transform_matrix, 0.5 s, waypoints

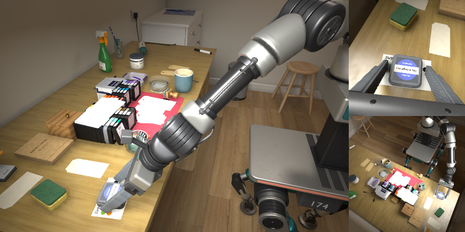R 651 469 19, 62 9 -78, 14 -99 0, 90. Camera 392 841 542, 21 -81 -55, -97 -26 2
matrix: 0.769 0.142 0.624 0.651 0.109 -0.990 0.091 0.469 0.630 -0.002 -0.776 0.019; gripper: 0.090

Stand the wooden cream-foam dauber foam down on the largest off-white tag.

matrix: 0.725 0.339 0.599 0.624 0.257 -0.941 0.221 0.430 0.639 -0.006 -0.770 0.073
